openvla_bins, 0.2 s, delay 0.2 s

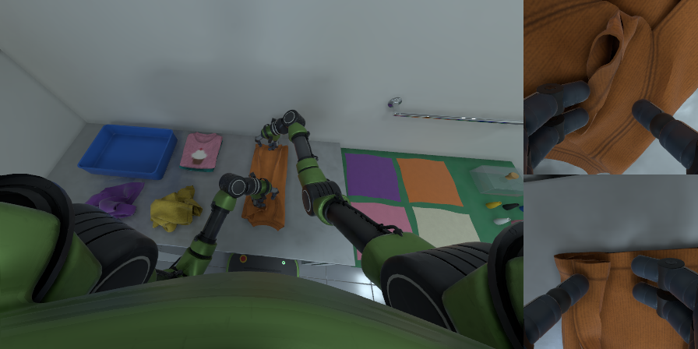R 20 -149 935, -20 36 91, 98 17 14, 33, tips 0 -26 145, 12 24 146, -12 24 147. L 24 111 788, 25 48 84, 90 -43 -3, 32, tips 0 25 146, 12 -24 146, -12 -24 147. Base. Head 5 62. Camera 784, 0 -47 -88

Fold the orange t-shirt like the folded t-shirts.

128 128 127 128 128 128 60 128 130 128 128 127 128 128 126 128 128 128 128 128 128 128 61 128 126 128 128 129 128 128 130 128 128 128 128 128 128
